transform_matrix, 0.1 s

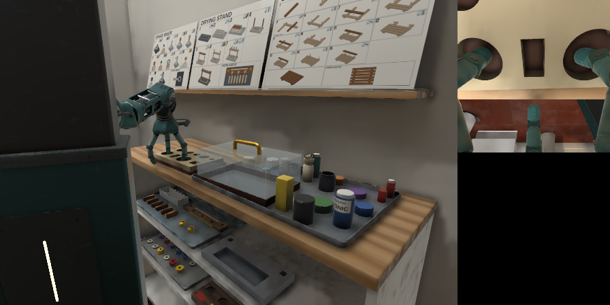R 404 -210 28, 0 0 -100, -99 11 0, 103, tips 0 -63 152, 53 31 152, -47 27 153. Camera -548 -149 287, 92 -29 -25, -30 -95 -1
matrix: -0.107 -0.994 0.002 0.404 -0.994 0.107 0.000 -0.210 0.000 -0.002 -1.000 0.028; gripper: 0.103; thumb: 0.000 -0.063 0.152; index: 0.053 0.031 0.152; middle: -0.047 0.027 0.153

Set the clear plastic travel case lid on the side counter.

matrix: -0.107 -0.994 0.002 0.404 -0.994 0.107 0.000 -0.210 -0.001 -0.002 -1.000 0.030; gripper: 0.101; thumb: 0.000 -0.059 0.152; index: 0.050 0.029 0.152; middle: -0.050 0.029 0.152
